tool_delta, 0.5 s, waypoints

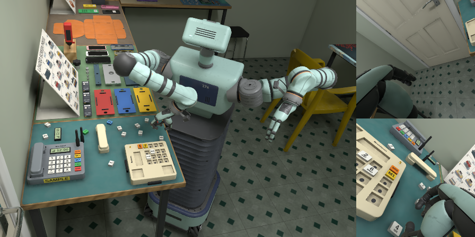R 23 870 1028, 0 100 -1, -100 0 0, 16, tips 14 19 90, 14 59 91, 5 36 62. L 417 659 825, 0 100 0, 55 0 83, 81, tips 13 10 103, 18 -89 104, 3 -90 105. Base. Camera 933, 7 61 79, 99 -11 0

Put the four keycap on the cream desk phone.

R492495500500499492501t500500501i500500500m500500500 L500500500500501499500i500500500 B500500500
